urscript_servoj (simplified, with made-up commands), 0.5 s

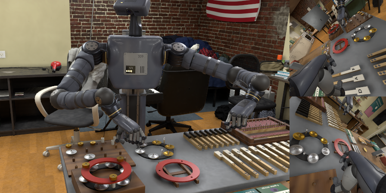R joints 52 25 -51 89 67 -71 -23, 564 -44 73, 2 -1 -100, 36 93 0, 31, tips 16 15 107, 16 79 108, 6 44 74, -10 40 66, -21 39 59. L joints 55 63 -46 79 102 -75 -53, 559 385 132, 0 0 -100, -50 87 0, 31, tips 16 -15 107, 16 -79 108, 6 -44 74, -9 -40 66, -21 -39 59. Torso joints 673. Base. Camera 1655 -98 584, -96 9 -27, 9 100 3
right: servoj([0.9018, 0.4421, -0.8927, 1.5527, 1.1694, -1.2441, -0.4051])
right: rq_move(173)
right: set_thumb([0.016, 0.015, 0.107])
right: set_index([0.016, 0.079, 0.108])
right: set_middle([0.006, 0.044, 0.074])
right: set_ring([-0.010, 0.040, 0.066])
right: set_little([-0.021, 0.039, 0.059])
left: servoj([0.9521, 1.0926, -0.8045, 1.3726, 1.7754, -1.3021, -0.9326])
left: rq_move(173)
left: set_thumb([0.016, -0.015, 0.107])
left: set_index([0.016, -0.079, 0.108])
left: set_middle([0.006, -0.044, 0.074])
left: set_ring([-0.009, -0.040, 0.066])
left: set_little([-0.021, -0.039, 0.059])
set_torso([0.673])
set_base([0.000, 0.000, 0.0000])

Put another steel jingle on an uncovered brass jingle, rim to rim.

right: servoj([0.8842, 0.5780, -0.7811, 1.3752, 1.3632, -1.2606, -0.6998])
right: set_ring([-0.010, 0.040, 0.065])
left: rq_move(174)
left: set_index([0.015, -0.079, 0.108])
left: set_middle([0.006, -0.043, 0.073])
left: set_little([-0.021, -0.039, 0.060])
